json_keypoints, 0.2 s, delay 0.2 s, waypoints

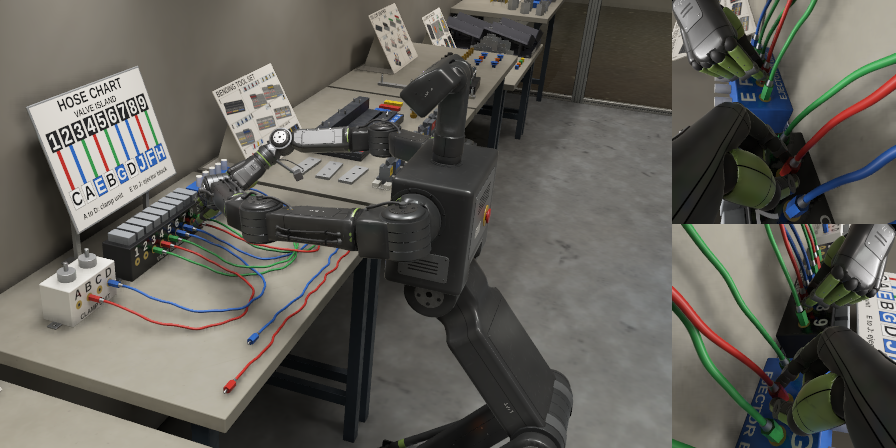R 684 -267 899, 60 0 -80, 6 100 4, 2, tips 13 35 124, 16 59 125, 7 45 63, -10 43 56, -22 42 51. L 686 -100 900, 61 1 -79, -7 100 -4, 2, tips 13 -35 124, 17 -59 125, 7 -45 62, -10 -43 56, -22 -42 51. Base. Camera -298 1544 1804, 31 -85 -43, -93 -36 5
{"right": {"points": [611.6, -266.7, 994.9, 683.3, -278.1, 898.8, 684.7, -256.5, 899.7], "thumb": [12.5, 35.3, 123.8], "index": [15.8, 59.4, 124.8], "middle": [6.8, 44.6, 62.7], "ring": [-10.1, 43.2, 55.8], "little": [-21.9, 41.7, 51.0]}, "left": {"points": [613.2, -101.4, 994.8, 685.7, -89.0, 899.3, 687.3, -110.7, 900.2], "thumb": [12.8, -35.3, 124.3], "index": [16.5, -58.9, 125.4], "middle": [6.7, -45.1, 62.3], "ring": [-10.1, -43.2, 55.8], "little": [-22.0, -42.0, 50.9]}, "base": [0.0, 0.0, 0.000]}

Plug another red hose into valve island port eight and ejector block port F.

{"right": {"points": [615.3, -267.0, 994.9, 687.3, -277.6, 899.0, 688.6, -257.7, 899.8], "thumb": [13.9, 47.6, 119.5], "index": [18.0, 48.0, 120.6], "middle": [6.8, 44.0, 63.5], "ring": [-10.2, 43.5, 55.6], "little": [-21.0, 40.5, 52.2]}, "left": {"points": [616.9, -100.7, 994.3, 689.6, -89.0, 899.0, 691.1, -109.0, 899.8], "thumb": [14.6, -53.3, 117.8], "index": [18.8, -41.7, 118.8], "ring": [-10.2, -43.5, 55.6], "little": [-21.6, -42.1, 51.0]}, "base": [0.6, 0.0, 0.000]}
